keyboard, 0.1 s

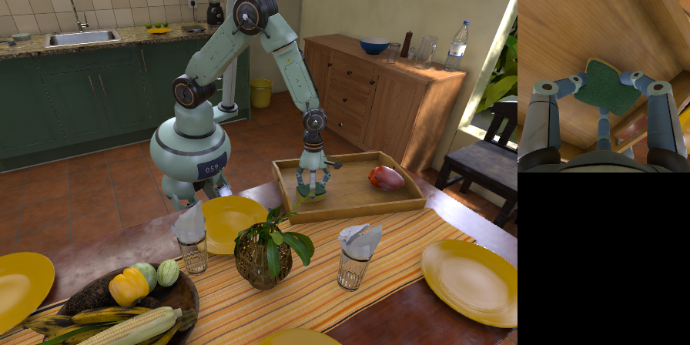R 188 671 850, 6 99 -16, -94 0 -35, 53, tips 0 -34 147, 30 18 147, -30 18 147. Camera 1470, 0 58 82, 100 0 0

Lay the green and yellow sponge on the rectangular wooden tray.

> x14 thumb 0 -1 0 index 1 1 0 middle -1 1 0
